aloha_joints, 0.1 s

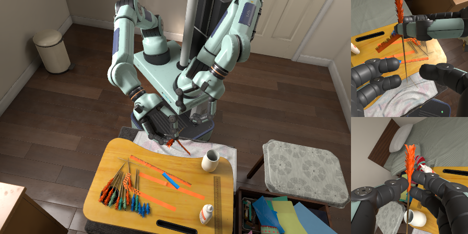R joints -48 60 7 59 34 49 47, 450 517 603, -17 89 -42, 69 -19 -69, 2, tips 0 -13 177, 15 12 178, -15 11 178. L joints 32 -30 -4 117 -13 63 54, 358 487 635, 57 2 -82, 35 -91 22, 28, tips 0 27 159, 15 -24 160, -15 -24 160. Torso joints 366. Camera 756 863 1325, -41 -45 -79, -81 58 9
[0.552, -0.528, -0.071, 2.036, -0.228, 1.102, 0.946, 0.19, 0.000, 0.027, 0.159, 0.015, -0.024, 0.160, -0.015, -0.024, 0.160, -0.830, 1.040, 0.124, 1.037, 0.600, 0.852, 0.826, 0.01, 0.000, -0.013, 0.177, 0.015, 0.012, 0.178, -0.015, 0.011, 0.178, 0.366]

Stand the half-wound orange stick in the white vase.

[0.558, -0.573, -0.067, 1.934, -0.296, 1.288, 0.897, 0.32, 0.000, 0.038, 0.162, 0.015, -0.036, 0.162, -0.015, -0.036, 0.163, -0.823, 1.009, 0.218, 1.174, 0.684, 0.660, 0.689, 0.00, 0.000, -0.004, 0.173, 0.015, 0.005, 0.176, -0.015, 0.005, 0.175, 0.366]
